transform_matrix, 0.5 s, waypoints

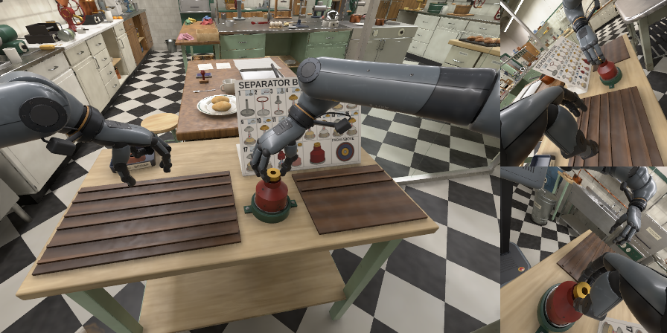R 548 -32 132, -1 0 -100, -34 94 0, 28, tips 16 26 123, 26 69 125, 6 72 125, -14 66 121. L 490 251 172, 1 -1 -100, -70 71 -2, 58, tips 17 -9 124, 27 -84 125, 6 -84 125, -13 -40 66. Base. Head 3 40. Camera 135 4 494, 77 5 -64, 6 -100 0
right matrix: -0.940 -0.340 -0.010 0.548 -0.340 0.940 0.001 -0.032 0.009 0.004 -1.000 0.132; gripper: 0.028; thumb: 0.016 0.026 0.123; index: 0.026 0.069 0.125; middle: 0.006 0.072 0.125; ring: -0.014 0.066 0.121
left matrix: -0.715 -0.699 0.009 0.490 -0.699 0.715 -0.014 0.251 0.004 -0.016 -1.000 0.172; gripper: 0.058; thumb: 0.017 -0.009 0.124; index: 0.027 -0.084 0.125; middle: 0.006 -0.084 0.125; ring: -0.013 -0.040 0.066
base: 0.000 0.000 0.000
head: 0.058 0.693

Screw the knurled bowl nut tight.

right matrix: -0.859 0.512 -0.009 0.548 0.512 0.859 0.006 -0.029 0.011 0.001 -1.000 0.132; gripper: 0.014; thumb: 0.022 0.063 0.107; index: 0.024 0.047 0.117; middle: 0.006 0.058 0.120
left matrix: -0.715 -0.699 0.008 0.491 -0.699 0.715 -0.014 0.251 0.004 -0.016 -1.000 0.171; middle: 0.006 -0.085 0.125
head: 0.056 0.693
